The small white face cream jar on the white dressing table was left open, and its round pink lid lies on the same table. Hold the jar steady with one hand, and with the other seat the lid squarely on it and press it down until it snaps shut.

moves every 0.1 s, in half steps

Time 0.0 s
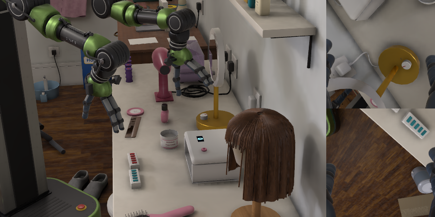C524 R448679627500600500576500435126t500425646i512574647m488574647e395592662 L522678689537588469433548557126t500575645i512426647m488426647e447616753

R494496504t500501500i500499500m500499500 L498498502t500499500i500501500m500501500
R500500508502500496500t500509500i500491500m500491500 L494498506500504498500t500491500i500509500m500509500
R513504511502502490500t500512500i500488500m500488500 L488498511500512496500t500488500i500512500m500512500
R523508521505504482500t500511499i500489499m500489499 L477498521500524494500t500489500i500511500m500511500
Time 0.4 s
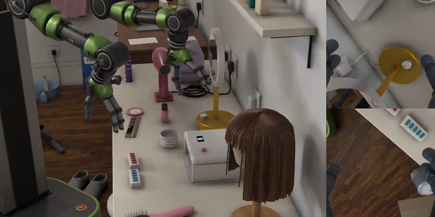C524 R450680627503600501576499435111t500435646i512563647m488563647e395591662 L521678690536587468436549559112t500565646i512436647m488436647e446617753

R533510531507506474500t500510499i500490499m500490499 L465494532502536492500t500489500i500511500m500511500
R536512540511508468500t500506500i500499500m500499500 L458492540502542492500t500492500i500506500m500506500
R540510544510510466500t500509501i500494501m500494501 L456490542502546490500t500493501i500505501m500505501
R540506544510510466500t500504500i500495500m500495500 L456492542504546490500t500498500i500502500m500502500
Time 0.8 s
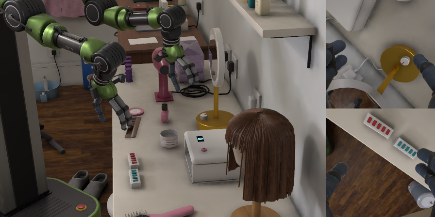C524 R458682634521598506571489431094t500445646i512556647m488556647e390602666 L514677696532586460455551573094t500555646i512444647m488444647e439625760

R542504542510512466500t500503500i500496500m500496500 L456492540506546490500t500497499i500504499m500504499
R542502542510512466500i500500499m500500499 L456492540506546490500t500498499i500503499m500503499
R542500540512512465500t500512500i500493500m500493500 L456492542508546492500t500495500i500503500m500503500
R540498540513512467500t500501500i500499500m500499500 L456492542508544492500t500484500i500512501m500512501
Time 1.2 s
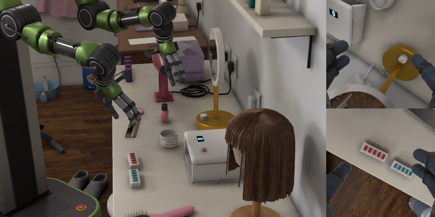C524 R466682641541591510563480425082t500452646i512551647m488551647e384610670 L507676703525586455481550584086t500551646i512449647m488449647e431631767

R538494538513514467500i500499500m500499500 L456492542510544492500t500501500i500501500m500501500
R536492538513514467500 L456492542510544492500i500497500m500497500
R534490539515514467500 L456492542512546491500
R534488539515514467500 L454490540512546493500
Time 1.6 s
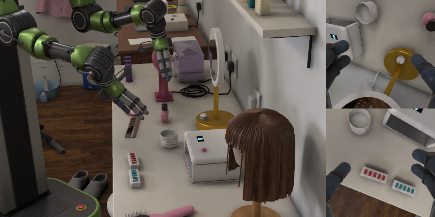C524 R473681648558581513552475418087t500448646i512552647m488552647e380616674 L499675710517588455507545589087t500553646i512448647m488448647e424635773

R534486537515516467500t500499500 L454492540514544493500t500501500
R532484537515516469500 L454490540516544493500
R530480535515516469500 L454492542516544493500
R528478535517516471500 L454490540518544493500
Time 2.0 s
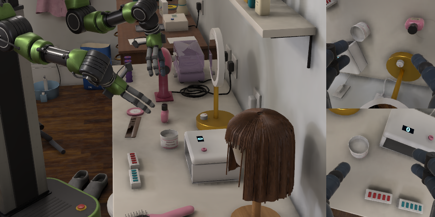C524 R479678654573567513539474412087t500447646i512552647m488552647e375622678 L491673717508591459532536587088t500553646i512448647m488448647e417638778

R526478535517518471500 L454492540518542493500
R523476533517518471500 L454490540520542493500
R521474531517518471500 L454492542520542495500
R519474529519518473500 L452490542522542495500
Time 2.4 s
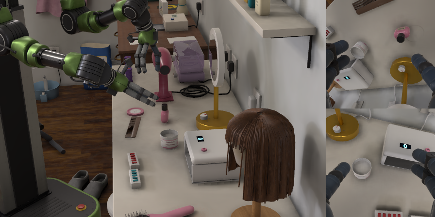C524 R484673659584553511525478406088t500447646i512552647m488552647e370626682 L483672725502595469555525580088t500553646i512448647m488448647e411639783

R517472527521518473500 L452490540522542495500
R517470527521518473500 L452490540524540495500
R513470525521520475500 L452490540526540495500
R511468526521520475500 L452490540526538497500
